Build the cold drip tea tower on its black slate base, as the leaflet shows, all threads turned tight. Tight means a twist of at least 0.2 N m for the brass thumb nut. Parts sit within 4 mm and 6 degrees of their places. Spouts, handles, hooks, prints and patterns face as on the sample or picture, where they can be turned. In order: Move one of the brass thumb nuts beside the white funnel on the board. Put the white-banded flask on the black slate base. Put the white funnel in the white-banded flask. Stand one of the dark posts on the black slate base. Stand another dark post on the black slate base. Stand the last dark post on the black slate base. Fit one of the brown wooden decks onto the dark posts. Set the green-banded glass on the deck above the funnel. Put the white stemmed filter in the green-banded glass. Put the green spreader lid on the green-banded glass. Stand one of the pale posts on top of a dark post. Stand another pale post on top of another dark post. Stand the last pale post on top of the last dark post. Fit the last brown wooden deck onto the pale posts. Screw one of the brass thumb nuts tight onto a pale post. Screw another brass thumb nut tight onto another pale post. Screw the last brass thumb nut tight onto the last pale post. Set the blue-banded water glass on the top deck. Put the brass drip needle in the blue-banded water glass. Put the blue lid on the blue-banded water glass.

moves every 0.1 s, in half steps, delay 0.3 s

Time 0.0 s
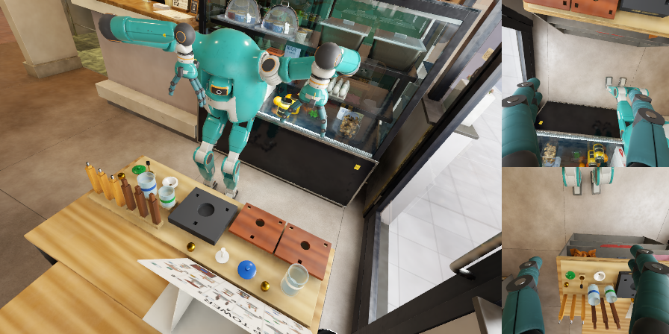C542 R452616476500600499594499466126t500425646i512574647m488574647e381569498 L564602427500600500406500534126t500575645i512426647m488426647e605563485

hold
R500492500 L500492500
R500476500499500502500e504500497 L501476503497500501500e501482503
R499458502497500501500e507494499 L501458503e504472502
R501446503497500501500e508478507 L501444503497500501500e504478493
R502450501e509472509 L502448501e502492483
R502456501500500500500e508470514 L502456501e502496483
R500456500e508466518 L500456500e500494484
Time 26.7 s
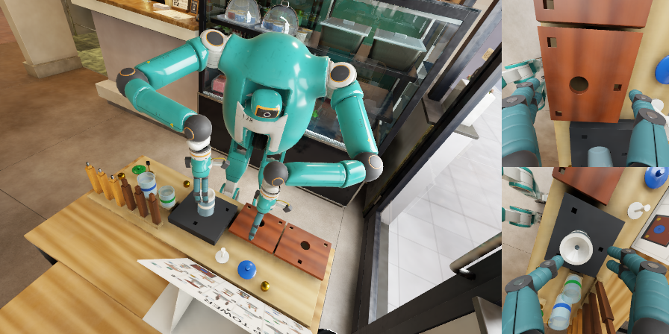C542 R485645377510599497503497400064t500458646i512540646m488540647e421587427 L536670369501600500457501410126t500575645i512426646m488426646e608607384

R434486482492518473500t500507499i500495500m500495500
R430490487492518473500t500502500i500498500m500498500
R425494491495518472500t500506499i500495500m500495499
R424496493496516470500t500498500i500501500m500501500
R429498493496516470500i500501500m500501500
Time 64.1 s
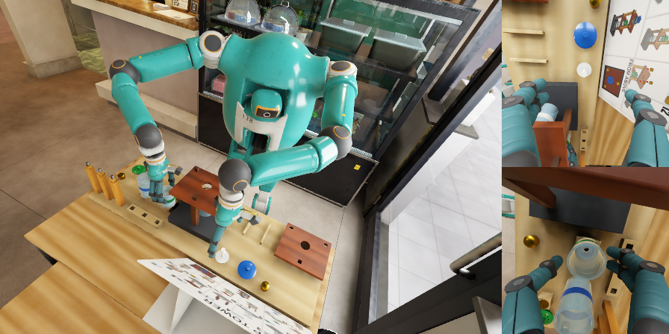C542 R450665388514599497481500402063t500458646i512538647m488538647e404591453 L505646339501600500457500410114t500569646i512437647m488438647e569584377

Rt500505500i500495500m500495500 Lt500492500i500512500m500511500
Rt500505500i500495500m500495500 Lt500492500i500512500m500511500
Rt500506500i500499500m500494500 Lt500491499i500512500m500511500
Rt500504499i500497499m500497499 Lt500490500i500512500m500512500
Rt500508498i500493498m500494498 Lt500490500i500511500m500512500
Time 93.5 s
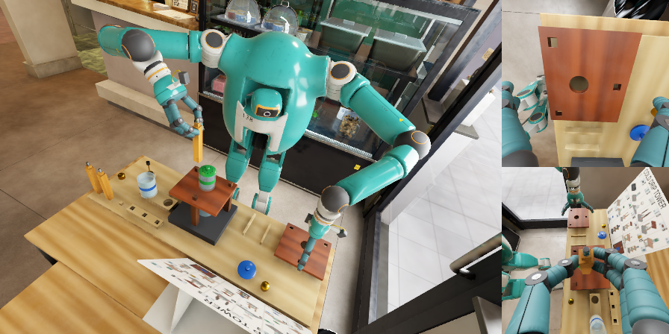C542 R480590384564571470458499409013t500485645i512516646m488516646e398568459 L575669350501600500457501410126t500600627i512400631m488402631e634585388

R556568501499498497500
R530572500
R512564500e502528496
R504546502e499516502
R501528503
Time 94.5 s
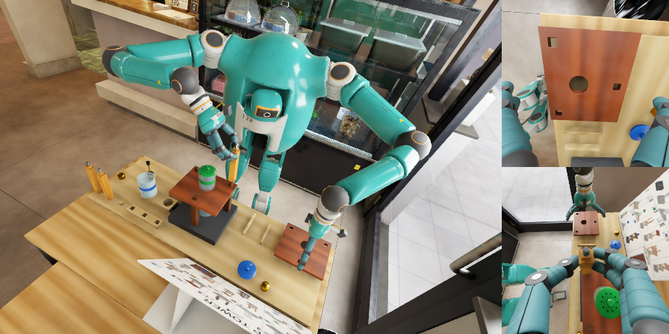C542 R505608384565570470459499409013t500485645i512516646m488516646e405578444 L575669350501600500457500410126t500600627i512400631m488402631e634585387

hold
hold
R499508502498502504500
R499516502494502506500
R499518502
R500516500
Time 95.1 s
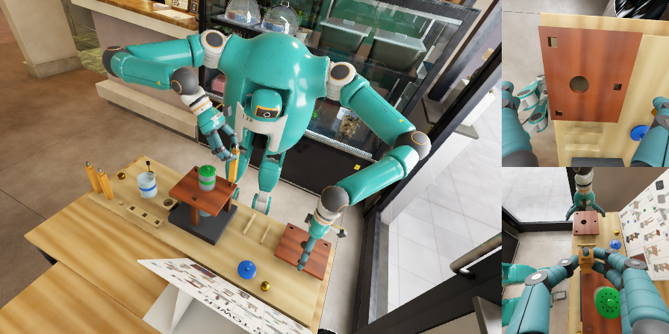C542 R504608384565570470458499409013t500485645i512516646m488516646e405578444 L575669350501600500457501410126t500600627i512400631m488402631e634585387

R500514500
R500514500
R499520502502502501500
R498522499
R498522499502500501500
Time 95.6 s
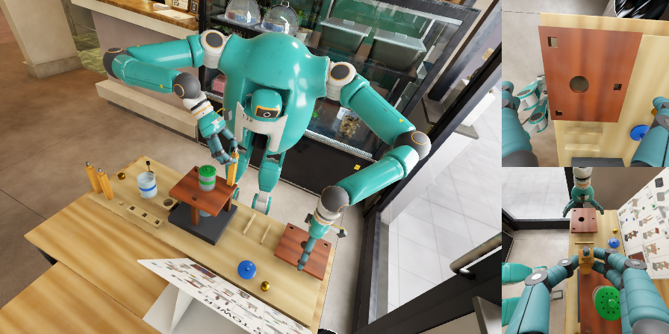C542 R504612384563570468458496409013t500485645i512516646m488516646e405580444 L575669350501600500457500410126t500600627i512400631m488402631e634585387

R497520501
R499520502
R500518500
R500516500
R497516501
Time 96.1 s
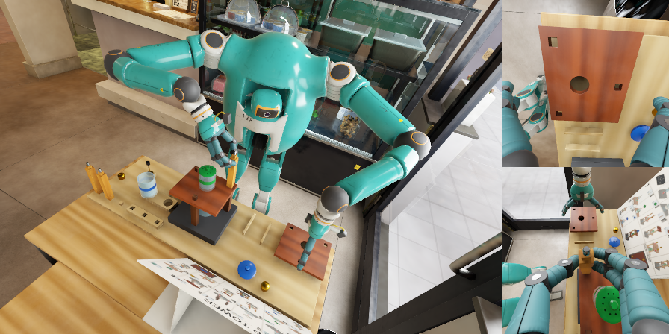C542 R504615384563570467458496410013t500485645i512516646m488516646e405581445 L575669350501600500457501410126t500600627i512400631m488402631e634585387

R497508501
R497502501
hold
hold
hold
hold
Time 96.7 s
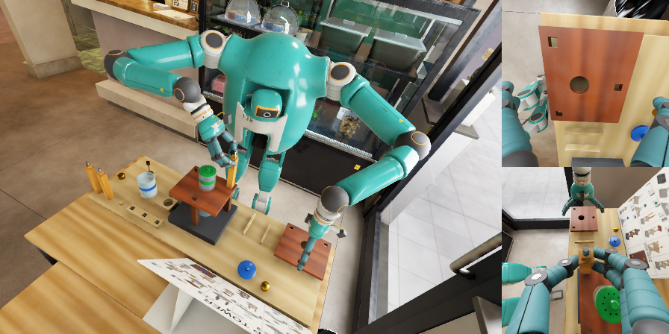C542 R504615384563571468458496410013t500485645i512516646m488516646e405582445 L576669350501600500457501410126t500600627i512400631m488402631e634585387

R500502500t500519491i500484493m500482493
Rt500507498i500494498m500494498
Rt500499500i500501500m500501500
R497500501t500498500i500502500m500502500
R492494502t500497500i500503500m500503500
R487486507t500496500i500504500m500504500
R480476512t500486500i500512500m500512500
R474472513t500484500i500513500m500514500
R464482508t500487500
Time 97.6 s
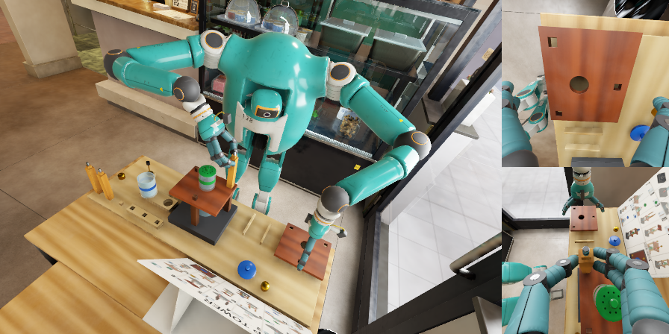C542 R504614384563571468458497410019t500482645i512519646m488518647e405581445 L575669350501600500457501410126t500600627i512400631m488402631e634585387

R453496502t500494500
R433510502
R416516504
R403522506
R400524504
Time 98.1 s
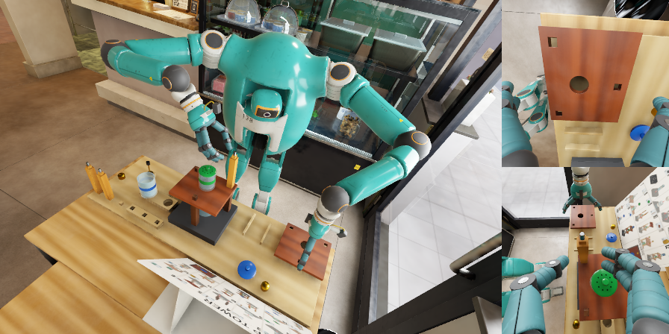C542 R496609387563571468457496410047t500467645i512531646m488532647e401576453 L575669350501600500457500410126t500600627i512400631m488402631e634585387

R400524504
R400526504501498498500
R400526504
R400526504502500501500e497488535
R400526504
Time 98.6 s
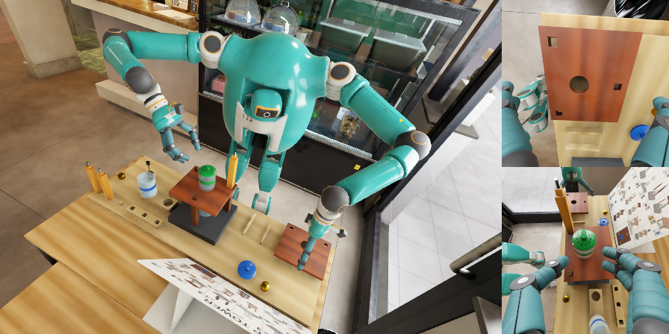C542 R472614388563571467457496410049t500466645i512533646m488533647e395573472 L575669350501600500457500410126t500600627i512400631m488402631e634585387

R401526503
R400528504
R400524504500500500500
R400526504
R401530503
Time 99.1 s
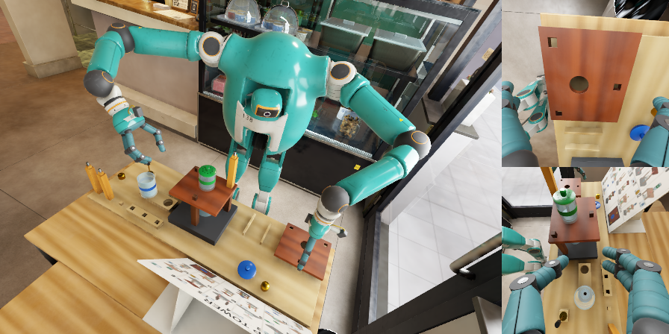C542 R443621389563571468457497410049t500466645i512533646m488533647e394572481 L575669350501600500457500410126t500600627i512400631m488402631e634585388

R402536504503500499500
R407540504
R414550503e507530467
R426560503
R449562502
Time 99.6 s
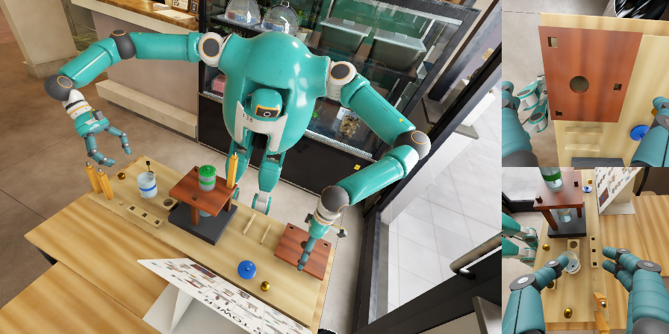C542 R416629389564570468457498410049t500466645i512533646m488533647e395578480 L575669350501600500457500410126t500600627i512400631m488402631e634585388

R472556501
R488544500
R496528500
R498514499
R500504500
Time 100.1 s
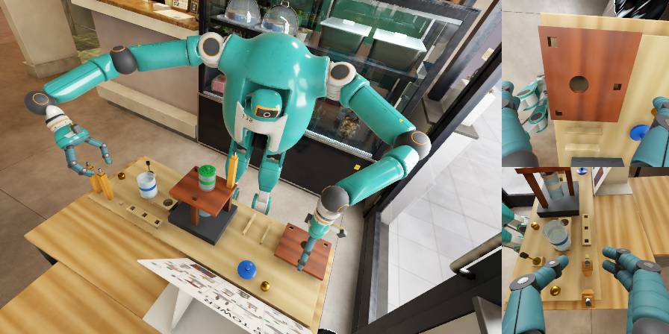C542 R397644390564570469458499409049t500466645i512533646m488533647e397588471 L575669350501600500457500410126t500600627i512400631m488402631e634585387

hold
hold
hold
R500510500501502498500t500505500i500496500m500495500
R502518501501504498500
R502524501i500496500m500495500
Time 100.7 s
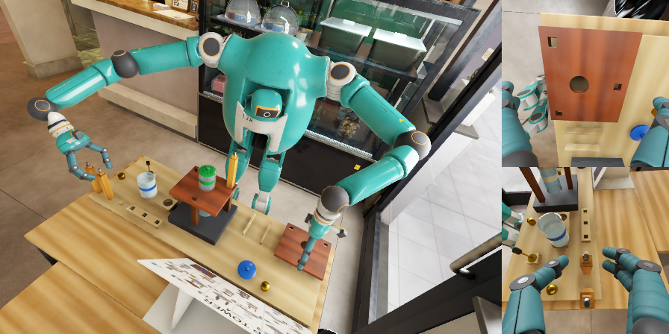C542 R396649390564571469457499410049t500466645i512533646m488533647e398590470 L575669350501600500457500410126t500600627i512400631m488402631e634585387

R500524500t500505500i500496500m500495500
R500520500t500505500i500496500m500495500
R500512500t500505500i500496500m500494500
Rt500505500i500496500m500495500
Rt500505500i500496500m500495500
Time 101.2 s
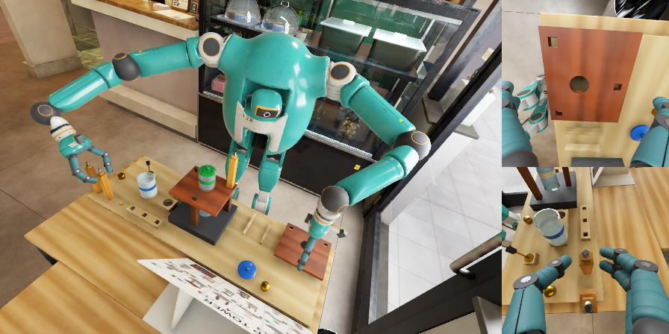C542 R396654390564570468456499410040t500471645i512529646m488528647e399592469 L575669350501600500457501410126t500600627i512400631m488402631e634585387

Rt500505500i500496501m500495500
Rt500505500i500496500m500495500
Rt500505500i500496500m500494500
Rt500505500i500495500m500494500
Rt500505500i500495500m500494500
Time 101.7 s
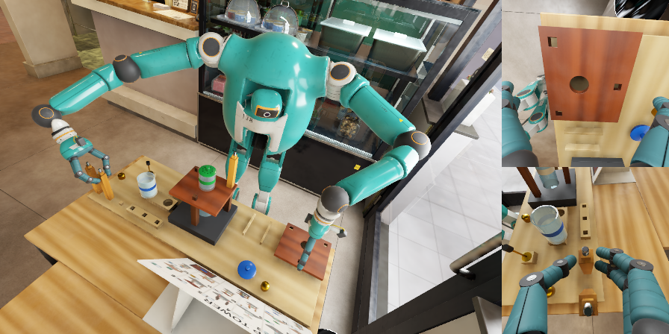C542 R396655390564570468456499410026t500479645i512523646m488521647e399593469 L575669350501600500457501410126t500600627i512400631m488402631e634585387

Rt500499500i500495500m500500499
Ri500495500m500500499
Rt500511495i500493497m500490496
Rt500523489i500487494m500482493
R500490500t500531484i500481491m500476490
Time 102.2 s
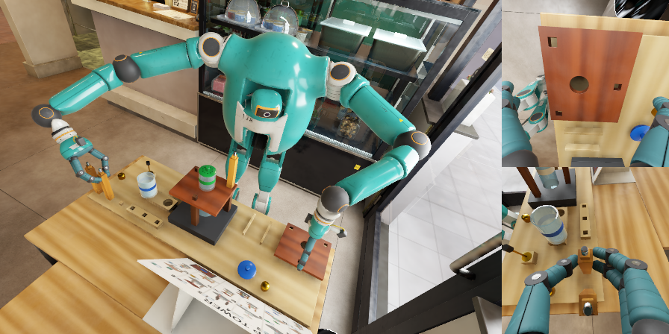C542 R396655390564570468456499410017t500483646i512518647m488517648e399593469 L575669350501600500457501410126t500600627i512400631m488402631e634585387

R500474500t500529485
R502450501t500527486
R505430498
R515412494e485448519
R531404489e487444520
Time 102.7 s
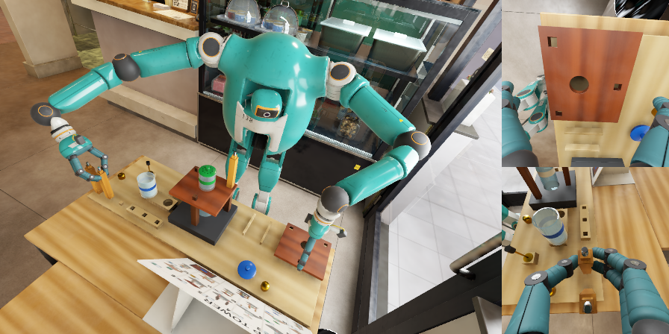C542 R396653390564570468456499410013t500485645i512516646m488516646e398592469 L575669350501600500457501410126t500600627i512400631m488402631e634585387

R549408486e489450519
R565418481e492460514
R580436475501498498500e497470505
R588448473
R594462469498498499500
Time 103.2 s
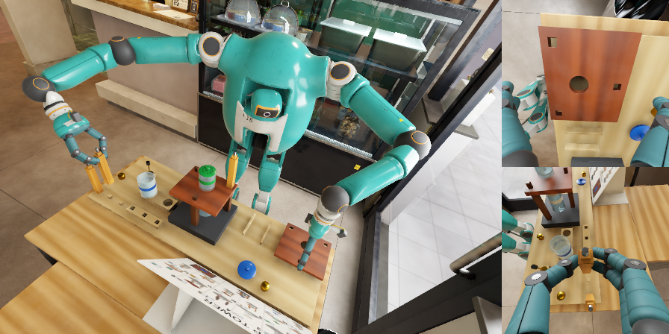C542 R401632389563570468456499410013t500485645i512516646m488516647e395579475 L575669350501600500457500410126t500600627i512400631m488402631e634585387

R599472470
R600474470
R600474470
R600476470e507500458
R599476470m500476489e509500455
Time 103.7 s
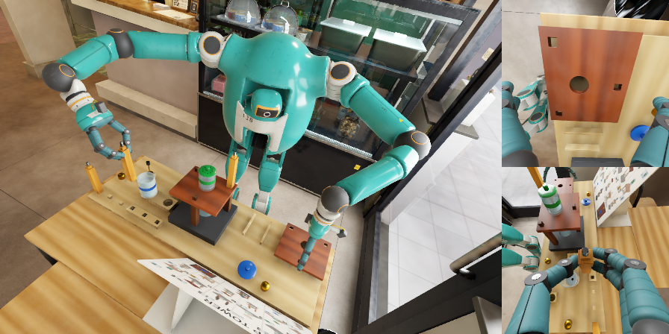C542 R427616381564570469457499410013t500485645i512516646m488516647e395574474 L575669350501600500457501410126t500600627i512400631m488402631e634585387

R601478469500498500500e513504448
R599476470
R593478471
R587484474
R571490479
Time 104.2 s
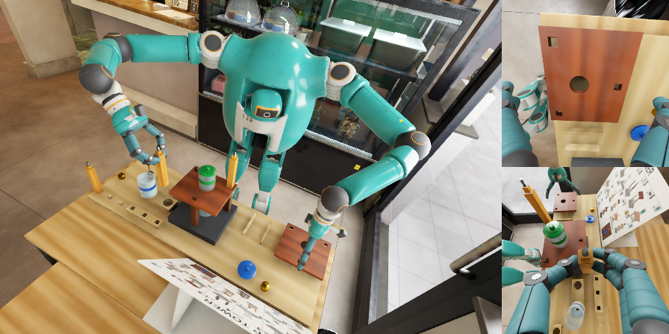C542 R455610373564570470458499409013t500485645i512516646m488516647e397575463 L575669350501600500457501410126t500600627i512400631m488402631e634585387

R550496484
R527508492
R508514498
R500512500
hold
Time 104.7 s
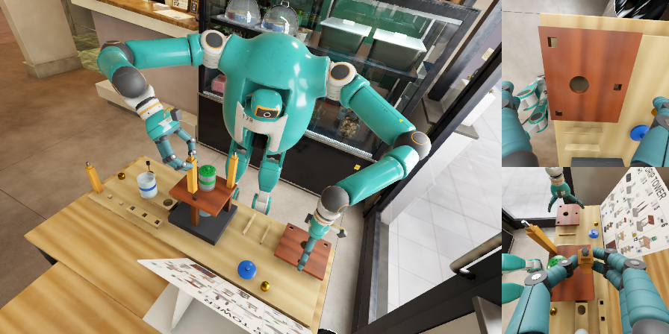C542 R476606367564570470458500409013t500485645i512516646m488516647e402576449 L575669350501600500457501410126t500600627i512400631m488402631e634585387

hold
R500500500
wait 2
R500508500499500502500
R500516500500500504500
R500516500
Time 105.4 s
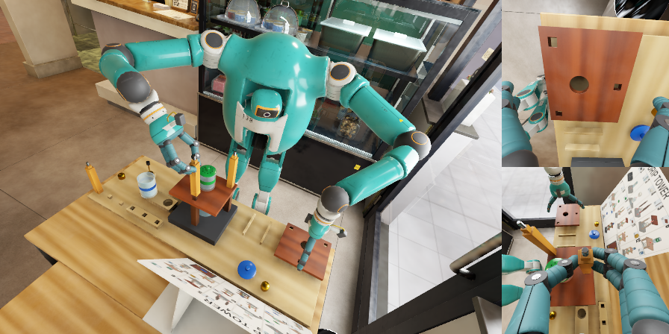C542 R478608366565570470458499409013t500485645i512516646m488516647e403578448 L575669350501600500457501410126t500600627i512400631m488402631e634585387

R500514500
R500516500
R500516500
R499518502
R499522502
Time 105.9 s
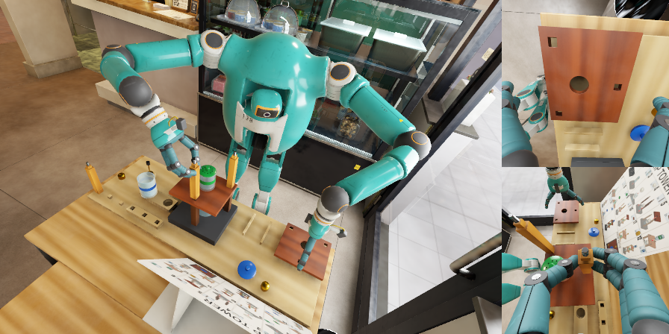C542 R478611366563571470458499409013t500485645i512516646m488516647e403579448 L575669350501600500457501410126t500600627i512400631m488402631e634585387

R500522500e499502502
R500520500
R499516502t500526487m500475489
R499516502
hold
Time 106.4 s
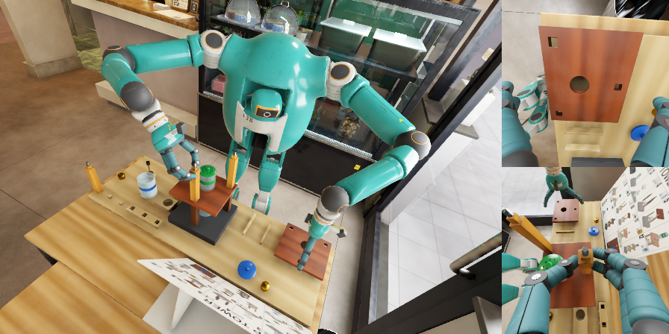C542 R478615366563571469458498409013t500485645i512516646m488516646e403580449 L575669350501600500457501410126t500600627i512400631m488402631e634585387

hold
R500510500
R499504502
R499502502
hold
hold
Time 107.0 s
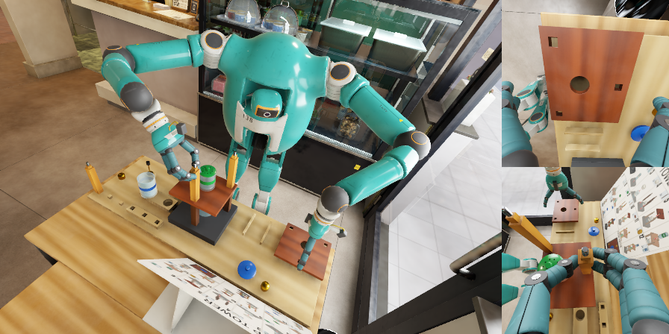C542 R478615366563571469458498409013t500485645i512516646m488515646e403580449 L575669350501600500457501410126t500600627i512400631m488402631e634585387

hold
Rt500520491i500485494m500481492
Rt500507498i500495499m500493498
R500502500t500499500i500501500m500501500
R498500499t500498500i500502500m500502500
R494494503t500497500i500503500m500503500
R487486507t500496500i500504500m500504500
R479476509t500487500i500512500m500512500
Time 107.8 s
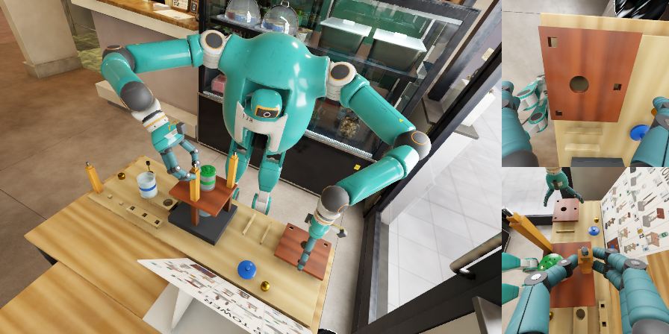C542 R478614366563571470458498409017t500483645i512517646m488517647e403579449 L575669350501600500457500410126t500600627i512400631m488402631e634585387

R473472512t500485500i500513500m500514500
R466484513i500511500
R457500515
R439514519i500503500
R420524525501500503500
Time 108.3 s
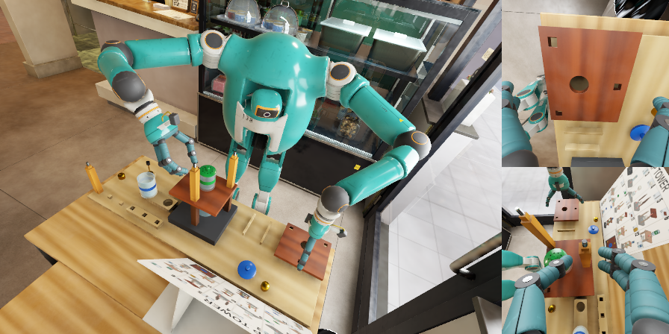C542 R473609369563571470458498409041t500470646i512529647m488529647e401577452 L575669350501600500457500410126t500600627i512400631m488402631e634585387

R411530529
R409532530
R407534529502500501500e489492544
R406534531
R407534529501500503500
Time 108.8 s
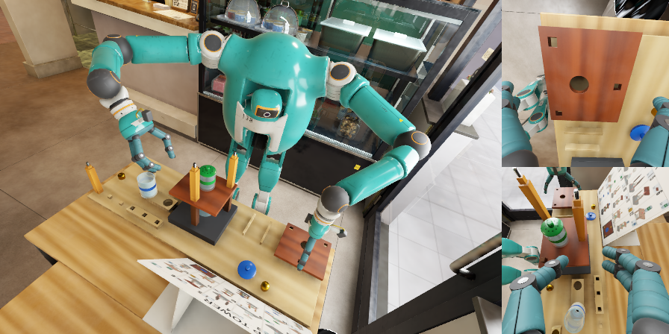C542 R453615375562572469458498409049t500466645i512533647m488533647e397576464 L575669350501600500457500410126t500600627i512400631m488402631e634585387

R407534529503500504500
R407534529
R409534530
R406536531501500503500
R407534529
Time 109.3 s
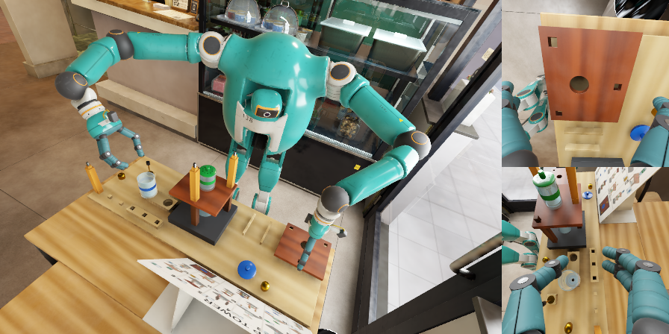C542 R426624383561573470458498409049t500466645i512533647m488533647e395575474 L575669350501600500457500410126t500600627i512400631m488402631e634585387

R409536530503502504500e500510496
R409540528e503514486
R413544526e506524476
R420548525501500503500
R441552520
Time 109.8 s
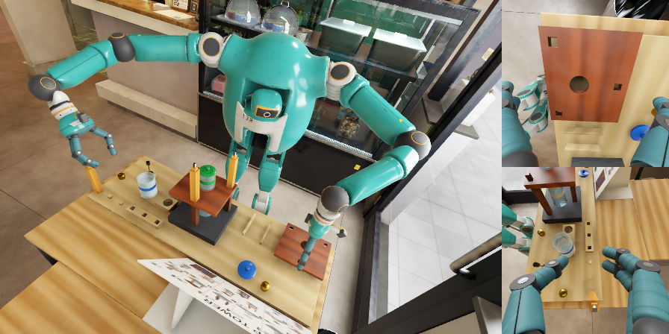C542 R400634391559575471457499410049t500466645i512533647m488533647e395578477 L575669350501600500457501410126t500600627i512400631m488402631e634585387

R461546513
R480538507
R495526502502500501500
R498512499
R498504499
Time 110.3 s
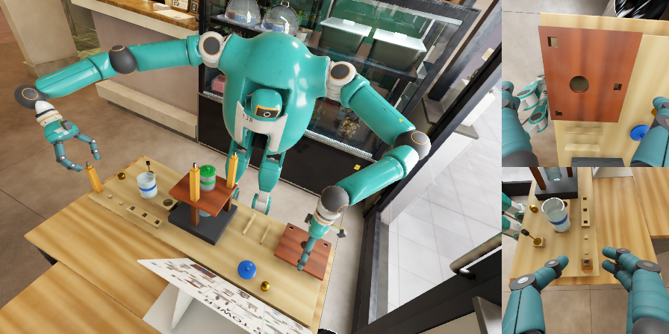C542 R384646396559575471457498410049t500466645i512533647m488533647e397586469 L575669350501600500457501410126t500600627i512400631m488402631e634585387

hold
hold
hold
R501508498501502503500t500505500i500495500m500494500
R501516498
R500522500t500505500i500495500
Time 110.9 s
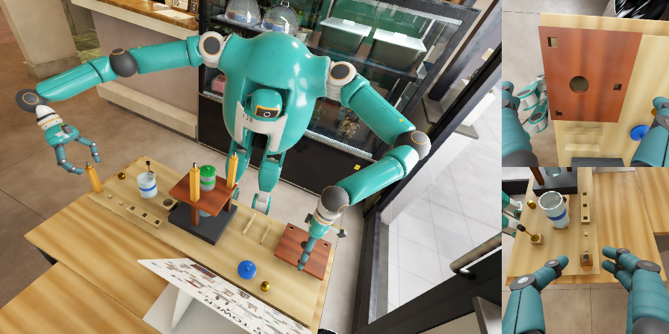C542 R383650396559576471457499410049t500466645i512533647m488533647e398588467 L575669350501600500457500410126t500600627i512400631m488402631e634585387

R499524502t500505500i500495500m500494500
R502518501t500505500i500495500m500494500
R500510500t500505500i500495500m500494500
R500506500t500505500i500495500m500494500
R500502500t500505500i500495500m500494500
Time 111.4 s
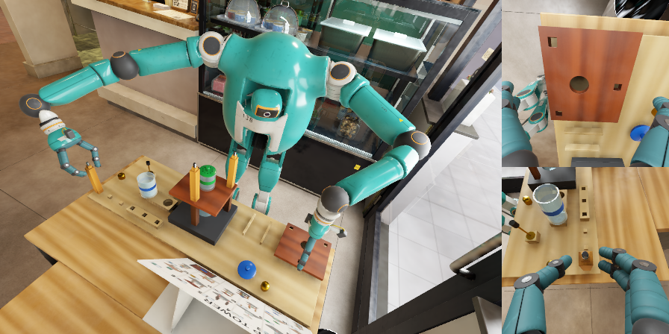C542 R384654396558576471456499410039t500471645i512528647m488527647e399590466 L575669350501600500457501410126t500600627i512400631m488402631e634585387

Rt500505500i500495500m500494500
Rt500505500i500495500m500494500
Rt500505500i500495500m500494500
Rt500505500i500495500m500494499
Rt500499500i500495500m500499499
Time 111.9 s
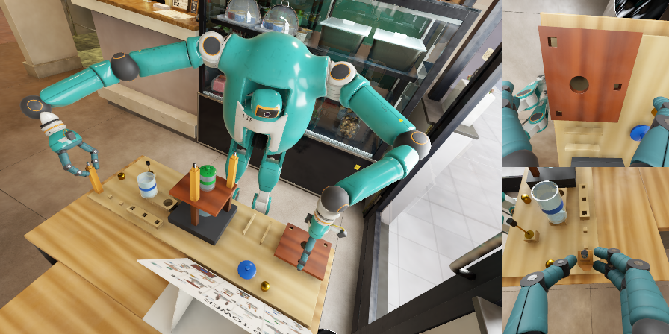C542 R384655396557577471456499410022t500480645i512520647m488517647e399591466 L575669350501600500457501410126t500600627i512400631m488402631e634585387

Rt500502499i500499500m500497499
Rt500512495i500493497m500490496
Rt500524490i500486494m500482493
R500498500t500530484i500480490m500477489
R500490500t500528485i500480491m500476489
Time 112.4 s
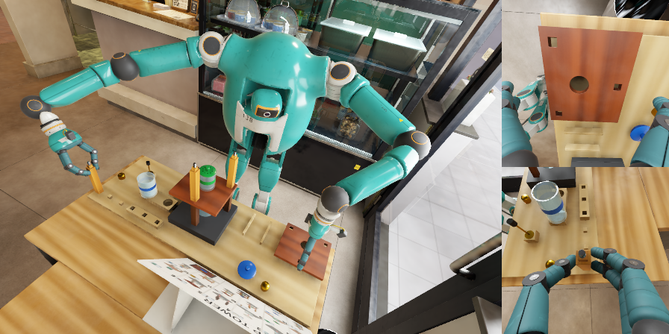C542 R384655396557577471456499410017t500481646i512516647m488515647e399591466 L575669350501600500457501410126t500600627i512400631m488402631e634585387

R500476500i500479491
R500456500
R502434501
R509416500
R519408499e485444533
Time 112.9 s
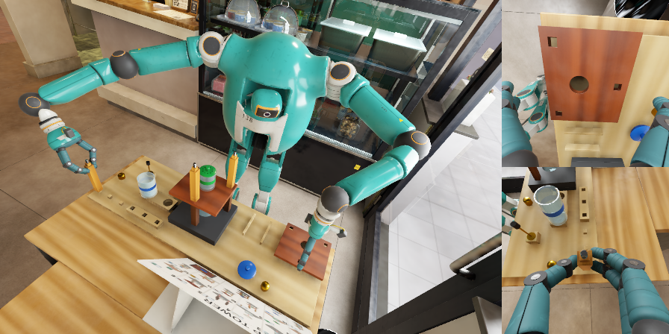C542 R384652396557577471456499410013t500484645i512515646m488515647e398589467 L575669350501600500457501410126t500600627i512400631m488402631e634585387

R544416499e486442542
R571434500e491448550
R588450502e494452549
R597466503e498456542
R602476501501498498500
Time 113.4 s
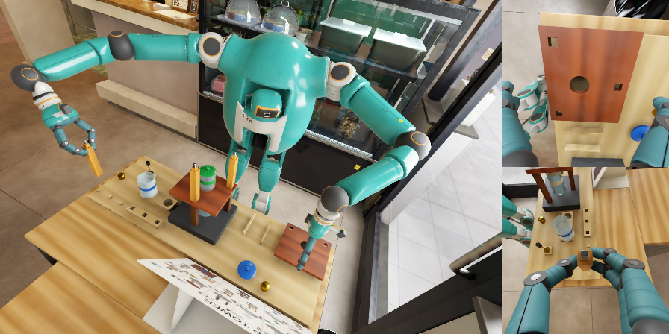C542 R391630396557577471456499410013t500484645i512515646m488515647e395577476 L575669350501600500457501410126t500600627i512400631m488402631e634585387

R600468500
R599474502
R600472500
R600472500
R599472502
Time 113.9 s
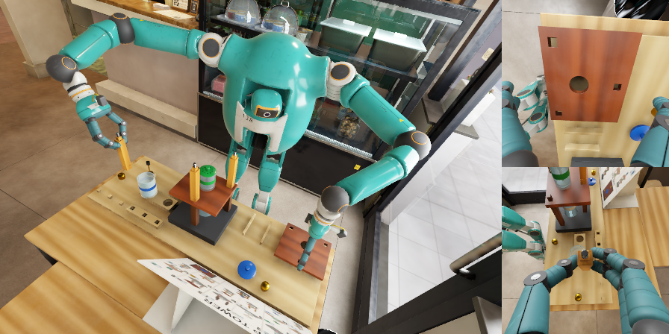C542 R418620397557577472457499410013t500484645i512515646m488515647e394565486 L575669350501600500457501410126t500600627i512400631m488402631e634585387

R598470501498498499500
R598472499
R600472500
R598472501e500508466
R590474501e501510460
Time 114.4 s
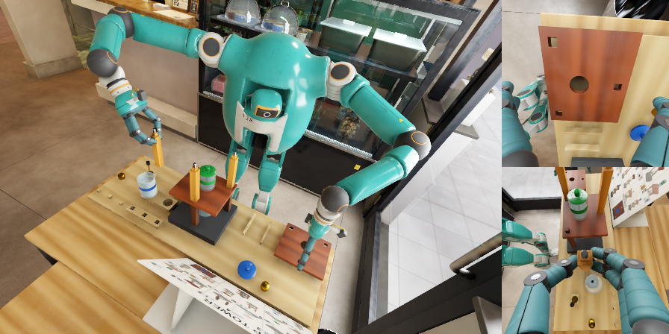C542 R445612397558577472458499409013t500484645i512515646m488515647e394560487 L575669350501600500457501410126t500600627i512400631m488402631e634585387

R580480500e502512458
R564490500
R546498500
R522510501501498498500
R507514499
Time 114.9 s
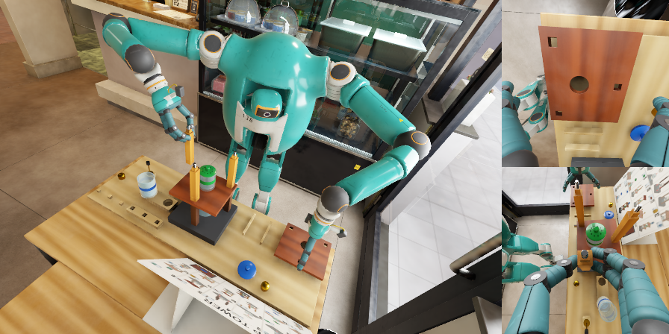C542 R470606398558577472458499409013t500484645i512515646m488515647e395563478 L575669350501600500457500410126t500600627i512400631m488402631e634585387

R500512500t500526487i500478490
hold
hold
hold
hold
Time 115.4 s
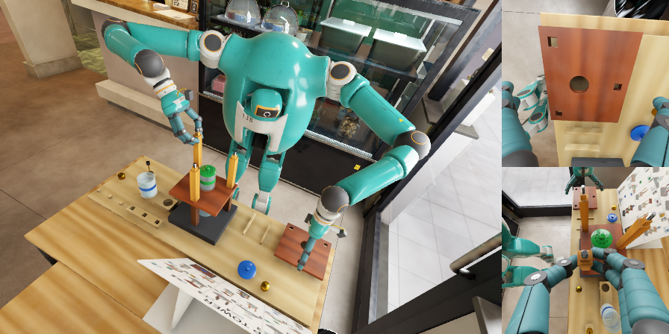C542 R475608398559576473459499409013t500484645i512515646m488515647e395566473 L575669350501600500457501410126t500600627i512400631m488402631e634585387

R498508499499500502500
R496516498498500504500
R498516499
R500514500
R500514500
R500516500
R500520500
